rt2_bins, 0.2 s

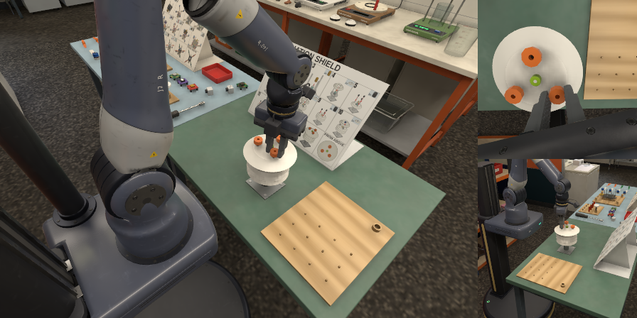R 392 -29 183, 0 0 -100, 27 -96 0, 22. Base. Camera 11 -330 644, 45 52 -72, 77 -64 2

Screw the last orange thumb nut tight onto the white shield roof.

0 128 128 128 128 128 122 255 128 128 128
